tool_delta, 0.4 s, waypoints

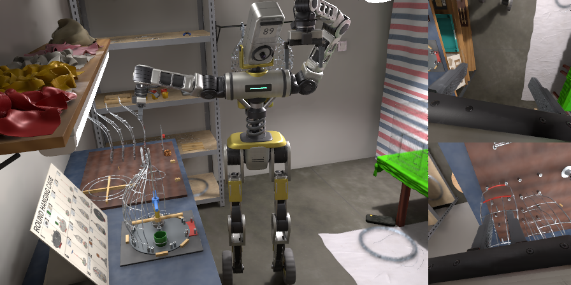R -430 596 1842, -17 98 -5, 21 -1 -98, 26. L 308 260 1312, 0 100 0, 100 0 -1, 110. Base. Camera 791, -2 38 92, 100 6 0

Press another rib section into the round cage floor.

R510503463 L500500500
